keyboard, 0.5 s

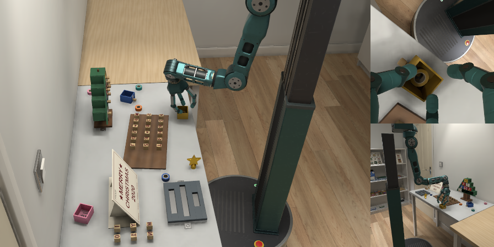R 47 1169 1508, 35 93 -8, 27 -18 -95, 49, tips 0 -33 153, 28 16 152, -29 17 153. Base. Camera 1228, 3 64 76, 100 -4 0

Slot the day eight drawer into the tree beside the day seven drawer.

> a5 r17 w28 k6 e9 j7 z20 thumb 0 -11 0 index 9 6 1 middle -9 5 0
